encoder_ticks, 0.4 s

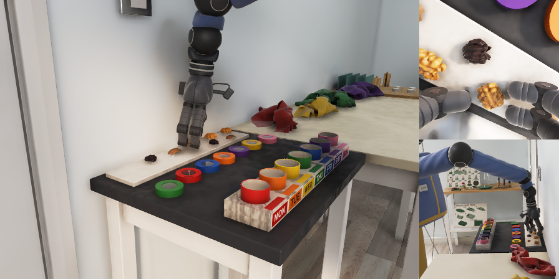R joints 106 6 -120 82 -58 16 30, 863 107 15, 8 9 -99, -74 67 0, 38, tips 0 -31 159, 15 29 160, -15 29 160. Torso joints 566. Camera 122 525 274, 81 -51 -28, -53 -85 1
3258,2121,683,2983,1389,2229,2386,38,0,-31,159,15,29,160,-15,29,160,566

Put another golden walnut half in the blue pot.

3258,2121,684,2986,1389,2227,2388,14,0,-20,159,15,17,160,-15,17,160,566
